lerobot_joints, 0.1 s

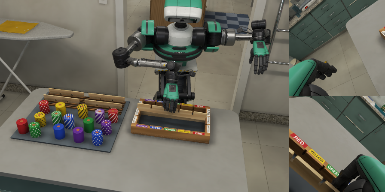R joints 93 31 -78 95 48 -83 65, 614 -65 122, 2 -1 -100, 100 -5 3, 1, tips 15 36 125, 21 53 126, 4 52 124, -13 49 122, -28 49 110. L joints 110 90 -64 119 89 -88 29, 443 363 292, 0 0 -100, -100 0 0, 96, tips 15 12 123, 21 -106 124, 4 -106 125, -13 -107 122, -28 -104 102. Torso joints 188. Base. Camera 1906 -221 1057, -83 0 -55, -1 100 2
{"right_j1.pos": 92.9, "right_j2.pos": 31.2, "right_j3.pos": -77.6, "right_j4.pos": 95.2, "right_j5.pos": 48.4, "right_j6.pos": -82.8, "right_j7.pos": 65.2, "right_grip.pos": 1, "right_thumb_x.pos": 15.0, "right_thumb_y.pos": 36.3, "right_thumb_z.pos": 124.6, "right_index_x.pos": 20.9, "right_index_y.pos": 52.7, "right_index_z.pos": 126.3, "right_middle_x.pos": 4.3, "right_middle_y.pos": 51.9, "right_middle_z.pos": 123.8, "right_ring_x.pos": -13.1, "right_ring_y.pos": 49.1, "right_ring_z.pos": 121.8, "right_little_x.pos": -27.9, "right_little_y.pos": 49.4, "right_little_z.pos": 109.6, "left_j1.pos": 109.9, "left_j2.pos": 89.8, "left_j3.pos": -64.1, "left_j4.pos": 119.3, "left_j5.pos": 88.7, "left_j6.pos": -88.0, "left_j7.pos": 29.5, "left_grip.pos": 100, "left_thumb_x.pos": 15.1, "left_thumb_y.pos": 12.0, "left_thumb_z.pos": 123.1, "left_index_x.pos": 21.1, "left_index_y.pos": -105.7, "left_index_z.pos": 124.2, "left_middle_x.pos": 4.0, "left_middle_y.pos": -106.2, "left_middle_z.pos": 125.3, "left_ring_x.pos": -12.5, "left_ring_y.pos": -106.9, "left_ring_z.pos": 121.6, "left_little_x.pos": -28.1, "left_little_y.pos": -104.4, "left_little_z.pos": 102.2, "t1.pos": 188.0, "forward.pos": 0.0, "left.pos": 0.0, "turn_left.pos": 0.0}

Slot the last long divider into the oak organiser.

{"right_j1.pos": 91.2, "right_j2.pos": 31.0, "right_j3.pos": -78.3, "right_j4.pos": 95.1, "right_j5.pos": 46.6, "right_j6.pos": -81.4, "right_j7.pos": 66.1, "right_grip.pos": 0, "right_thumb_x.pos": 17.1, "right_thumb_y.pos": 56.3, "right_thumb_z.pos": 116.8, "right_index_x.pos": 19.9, "right_index_y.pos": 42.5, "right_index_z.pos": 122.0, "right_middle_x.pos": 4.4, "right_middle_y.pos": 50.0, "right_middle_z.pos": 122.9, "right_ring_x.pos": -11.7, "right_ring_y.pos": 46.2, "right_ring_z.pos": 121.1, "right_little_x.pos": -27.8, "right_little_y.pos": 49.4, "right_little_z.pos": 109.6, "left_j1.pos": 109.9, "left_j2.pos": 89.8, "left_j3.pos": -64.2, "left_j4.pos": 119.3, "left_j5.pos": 88.8, "left_j6.pos": -87.9, "left_j7.pos": 29.4, "left_grip.pos": 100, "left_thumb_x.pos": 15.1, "left_thumb_y.pos": 12.0, "left_thumb_z.pos": 123.1, "left_index_x.pos": 21.1, "left_index_y.pos": -105.7, "left_index_z.pos": 124.2, "left_middle_x.pos": 4.0, "left_middle_y.pos": -106.2, "left_middle_z.pos": 125.3, "left_ring_x.pos": -12.5, "left_ring_y.pos": -106.9, "left_ring_z.pos": 121.6, "left_little_x.pos": -28.1, "left_little_y.pos": -104.4, "left_little_z.pos": 102.2, "t1.pos": 188.1, "forward.pos": 0.0, "left.pos": 0.0, "turn_left.pos": 0.0}
